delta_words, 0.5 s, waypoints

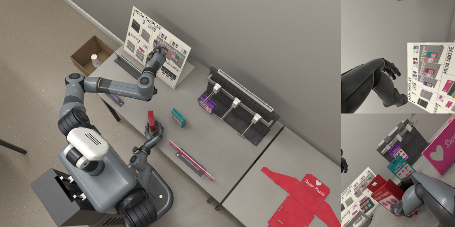R -170 1529 489, -14 10 98, 99 0 14, 31, tips 17 22 124, 26 69 125, 6 70 124, -13 40 67. L -144 1273 772, -33 50 80, -79 32 -52, 54, tips 17 -12 124, 27 -82 125, 6 -82 125, -13 -40 67. Base. Camera 1584, -5 94 34, 100 5 0

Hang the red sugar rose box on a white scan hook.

R right 0 close 21t500507499i500492500m500495500r500500499 L right 0t500500500i500500500m500500500r500500500 B500500500
